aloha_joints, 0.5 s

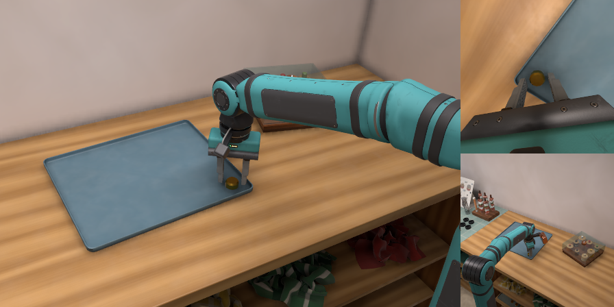R joints -33 -3 112 0 71 47, 521 304 32, 0 0 -100, 24 97 0, 43. Base. Camera -353 460 748, 80 -13 -59, -13 -99 4
[-0.584, -0.048, 1.955, -0.002, 1.233, 0.828, 0.39, 0.000, 0.000, 0.000]

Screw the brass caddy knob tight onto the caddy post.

[-0.584, -0.042, 1.971, -0.003, 1.212, 0.828, 0.03, 0.000, 0.000, 0.000]
